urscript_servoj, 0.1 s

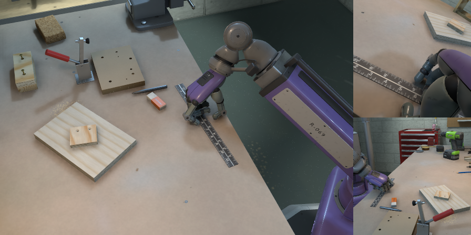R joints 6 120 12 41 -105 -34, 488 92 -1, -23 19 -96, 63 78 0, 19, tips 17 22 105, 17 74 105, 6 36 87, -9 31 78, -18 33 70. Torso joints 301. Camera 248 736 761, 30 -61 -74, -89 -45 0
servoj([0.0976, 2.0945, 0.012, 0.7142, -1.8348, -0.5996])
rq_move(204)
set_thumb([0.017, 0.022, 0.105])
set_index([0.017, 0.074, 0.105])
set_middle([0.006, 0.036, 0.087])
set_ring([-0.009, 0.031, 0.078])
set_little([-0.018, 0.033, 0.070])
set_torso([0.301])

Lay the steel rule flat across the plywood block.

servoj([0.0972, 2.0853, 0.009, 0.7117, -1.8270, -0.6056])
set_thumb([0.017, 0.021, 0.105])
set_index([0.017, 0.073, 0.105])
set_middle([0.006, 0.037, 0.087])
set_little([-0.018, 0.032, 0.071])
